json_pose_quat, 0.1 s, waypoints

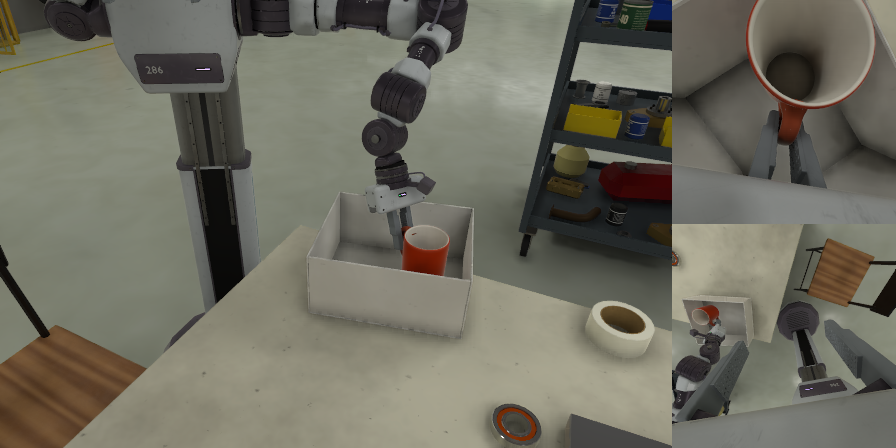R 489 69 576, 0 0 -100, 0 -100 0, 104. L 443 461 101, 37 17 -91, 43 -90 0, 14. Camera 1223 267 666, -84 6 -54, 7 100 0
{"right": {"position": [0.489, 0.069, 0.576], "rotation": [0.001, 1.000, 0.000, -0.001], "gripper": 0.104}, "left": {"position": [0.443, 0.461, 0.101], "rotation": [0.046, -0.955, -0.214, -0.202], "gripper": 0.014}}

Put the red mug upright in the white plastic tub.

{"right": {"position": [0.490, 0.069, 0.577], "rotation": [0.000, 1.000, 0.000, -0.001]}, "left": {"position": [0.442, 0.461, 0.063], "rotation": [0.047, -0.953, -0.214, -0.209], "gripper": 0.000}}
